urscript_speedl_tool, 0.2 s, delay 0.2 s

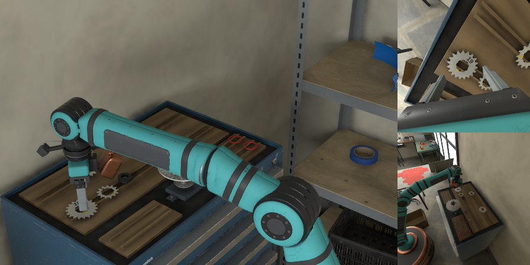R -303 1012 1354, 0 100 1, -16 -1 99, 86. Camera 1073, 0 52 85, 100 1 0

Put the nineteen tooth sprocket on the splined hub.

speedl(in_tool([0.002, 0.000, 0.003, 0.00, -0.02, -0.03]), a=5)
rq_move(55)
